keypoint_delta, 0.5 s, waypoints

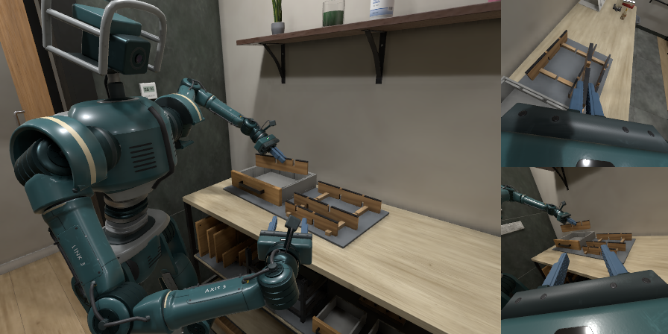R 76 363 600, 22 -1 98, 98 0 -22, 60. L 117 370 1113, 66 60 -45, -56 0 -83, 7. Base. Camera 1411, -2 34 94, 100 5 0

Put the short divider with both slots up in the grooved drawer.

R500500500 L460518575549500608519500604 B500500500
